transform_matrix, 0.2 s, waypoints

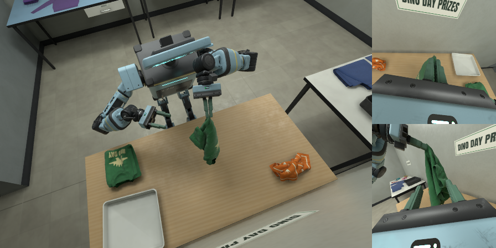R 470 -136 416, 62 78 7, 79 -62 -1, 58. L 581 39 530, 82 -22 -52, -26 -97 0, 4. Base. Camera 917 -139 1131, -48 11 -87, 34 94 -7
right matrix: -0.034 0.786 0.618 0.470 -0.059 -0.619 0.784 -0.136 0.998 -0.010 0.067 0.416; gripper: 0.058
left matrix: 0.504 -0.261 0.823 0.581 -0.132 -0.965 -0.225 0.039 0.853 0.004 -0.521 0.530; gripper: 0.004
base: 0.000 0.000 0.000

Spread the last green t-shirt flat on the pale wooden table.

right matrix: -0.032 0.784 0.620 0.486 -0.057 -0.620 0.782 -0.121 0.998 -0.010 0.064 0.431
left matrix: 0.540 -0.104 0.835 0.583 -0.054 -0.995 -0.089 0.038 0.840 0.003 -0.543 0.534; gripper: 0.007
